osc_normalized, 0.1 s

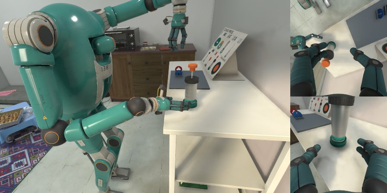R 485 -49 830, 68 67 -28, 72 -68 12, 94, tips 0 -56 145, 12 55 147, -12 55 146. L 482 114 1048, 0 -1 -100, 52 85 -1, 59, tips 0 39 145, 12 -37 147, -12 -37 146. Base. Camera 459 -687 1205, -18 86 -47, 98 16 -7

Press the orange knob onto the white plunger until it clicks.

done
